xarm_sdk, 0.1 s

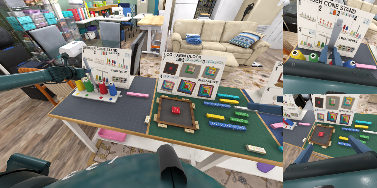R 396 -320 325, 69 32 -65, 43 -90 0, 110. L 610 476 209, 90 -2 -44, -2 -100 1, 15. Base. Head 12 44. Camera 109 17 566, 70 15 -69, 21 -98 0
right.set_servo_cartesian([395.7, -320.4, 325.4, 179.6, -49.6, 25.7])
right.set_gripper_position(850)
left.set_servo_cartesian([610.2, 476.2, 209.2, 179.4, -63.7, -0.3])
left.set_gripper_position(113)
base.move(0.0, 0.0, 0.0)
head.move(11.9, 44.0)

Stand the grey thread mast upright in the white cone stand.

right.set_servo_cartesian([396.4, -320.2, 325.0, 179.6, -49.6, 25.6])
left.set_servo_cartesian([610.7, 476.1, 203.0, 179.2, -63.9, -0.2])
left.set_gripper_position(2)
base.move(0.0, -0.3, 0.0)
